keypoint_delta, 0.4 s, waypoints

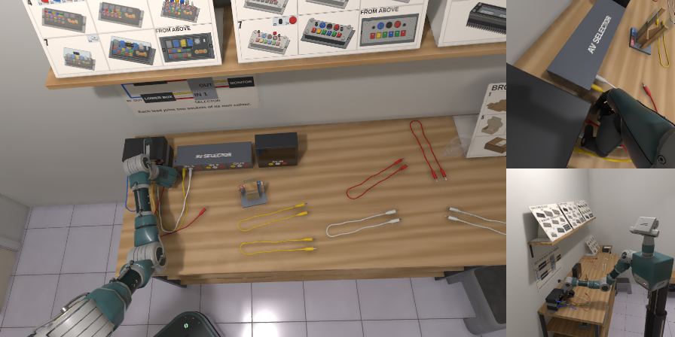R -478 1243 551, -40 89 21, 91 41 -3, 11, tips 17 29 106, 17 66 107, 6 44 72, -10 41 62, -22 39 57. Base. Camera 1276, -9 91 42, 100 10 0

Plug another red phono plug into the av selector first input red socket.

R512464444494497503502500507t500500500i500500500m500500502r500500503l500500501
